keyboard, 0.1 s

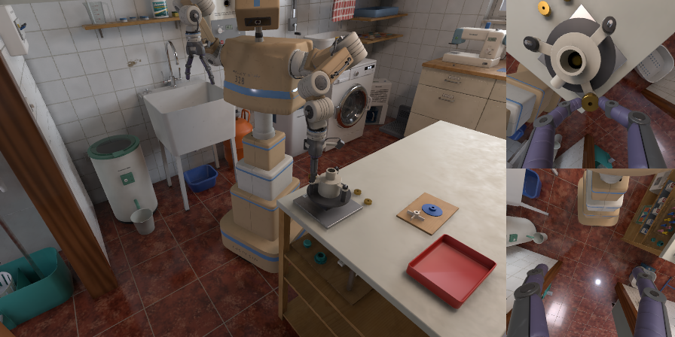R -240 317 1193, 0 100 0, 80 0 -60, 126, tips 0 -74 146, 0 74 147. L 178 551 787, 0 100 0, -15 0 -99, 21, tips 0 18 146, 0 -19 146. Base. Camera 702, -3 55 84, 100 5 0

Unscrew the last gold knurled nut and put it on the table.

L> q12 x15
